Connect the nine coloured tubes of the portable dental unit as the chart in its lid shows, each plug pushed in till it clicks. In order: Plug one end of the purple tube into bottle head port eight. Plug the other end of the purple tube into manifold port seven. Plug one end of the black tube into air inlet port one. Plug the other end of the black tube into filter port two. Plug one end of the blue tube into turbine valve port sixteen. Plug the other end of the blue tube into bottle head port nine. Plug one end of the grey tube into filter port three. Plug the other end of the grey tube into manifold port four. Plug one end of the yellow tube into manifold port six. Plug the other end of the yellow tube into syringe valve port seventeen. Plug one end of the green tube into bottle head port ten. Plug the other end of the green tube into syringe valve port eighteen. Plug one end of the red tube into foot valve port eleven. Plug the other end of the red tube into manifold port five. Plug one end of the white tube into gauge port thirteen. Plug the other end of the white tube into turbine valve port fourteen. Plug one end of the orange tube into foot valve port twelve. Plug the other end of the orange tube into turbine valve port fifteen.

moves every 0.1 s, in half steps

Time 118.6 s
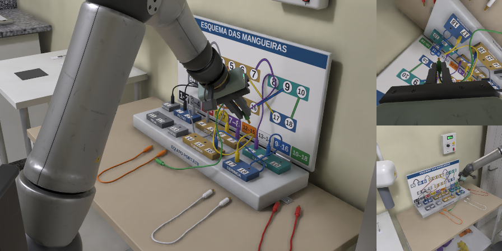C526 R538609495555576534417548527010e481522401

R574518501538572529500
R571528504536572528500
R565540506535570523500
R558552503530562520500
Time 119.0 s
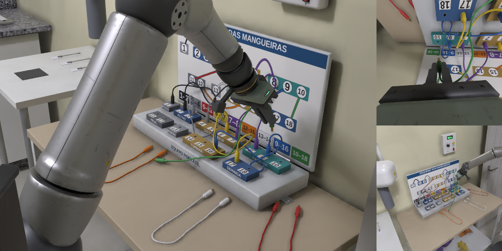C526 R556615496554581524445512583010e490528408

R541560504520540513500e533534530
R527562502511520504500
R514552502
R504540502
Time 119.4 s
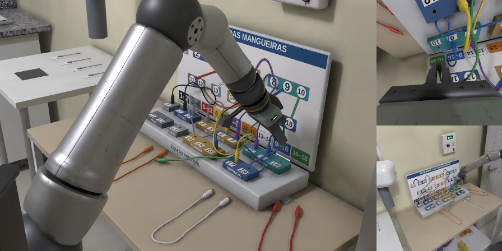C526 R562628497554582522462500593010e495535415

R502524499500500500500
hold
hold
hold
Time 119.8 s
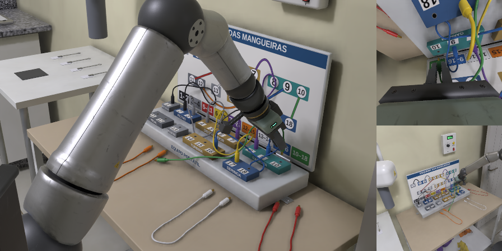C526 R562631497554582522463500593010e495536416

hold
hold
hold
hold
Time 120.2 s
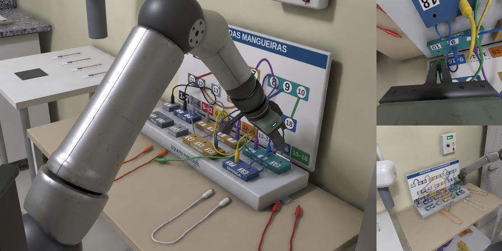C526 R562631497554582522463500593010e495536416

hold
hold
hold
hold
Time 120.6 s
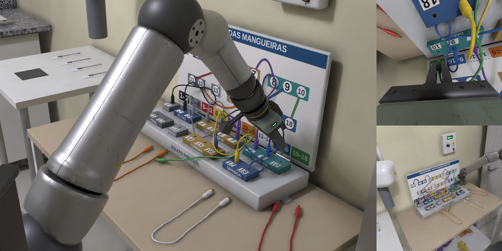C526 R562631497554582522462500593010e495536416

R500512500501504502500
R500522500504506502500
R500524500
R500520500
